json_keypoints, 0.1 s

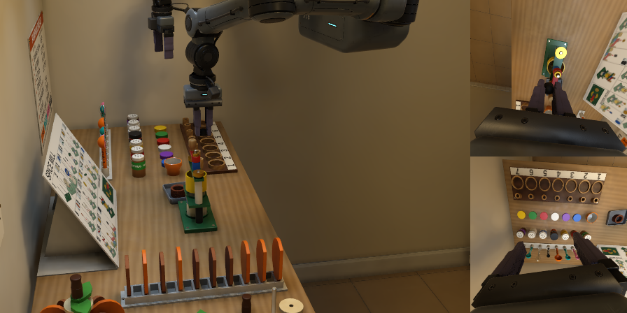R 361 -534 345, 0 0 -100, 0 100 0, 94. L 432 -4 260, 0 0 -100, 97 -23 0, 19. Base. Camera 1014 1463 868, -38 -83 -40, -91 41 1
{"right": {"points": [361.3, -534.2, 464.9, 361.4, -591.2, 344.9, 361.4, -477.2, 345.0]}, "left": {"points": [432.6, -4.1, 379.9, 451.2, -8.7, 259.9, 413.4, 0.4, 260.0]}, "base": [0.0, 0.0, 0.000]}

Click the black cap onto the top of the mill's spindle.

{"right": {"points": [361.0, -534.4, 464.2, 360.9, -591.3, 344.2, 361.0, -477.3, 344.3]}, "left": {"points": [450.8, -1.2, 366.9, 460.7, -3.5, 247.0, 441.3, 1.1, 246.9]}}
